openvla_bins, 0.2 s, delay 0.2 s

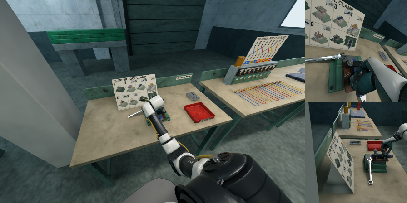R 21 78 799, -12 73 67, 30 -62 73, 6, tips 16 32 124, 16 61 124, 7 44 71, -10 40 63, -21 39 56. Base. Camera 1568, 0 -76 -65

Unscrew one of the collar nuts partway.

127 128 128 134 79 66 0 128 128 128 128 128 128 128 128 127 128 128 126 128 128 127 128 128 128
